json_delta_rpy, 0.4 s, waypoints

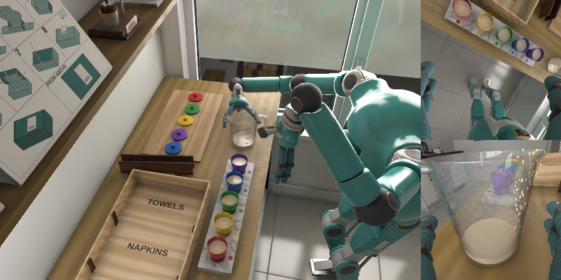R 500 -299 78, -2 99 -15, 100 2 0, 126, tips 0 -75 146, 12 74 147, -12 74 147. L 470 247 411, 21 -20 -96, 16 -96 23, 126, tips 0 75 145, 12 -74 147, -12 -74 147. Base. Camera 646 1005 1170, 0 -74 -67, -100 3 -3

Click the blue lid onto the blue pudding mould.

{"right": {"position": {"x": 1.5, "y": -49.2, "z": 11.5}, "rotation": {"roll": 0.0, "pitch": 0.0, "yaw": 0.1}, "thumb": {"thumb_x": 0.0, "thumb_y": -0.4, "thumb_z": -0.1}, "index": {"index_x": 0.0, "index_y": -0.1, "index_z": 0.1}, "middle": {"middle_x": 0.0, "middle_y": -0.9, "middle_z": 0.2}}, "left": {"position": {"x": 0.1, "y": 0.1, "z": 0.2}}}
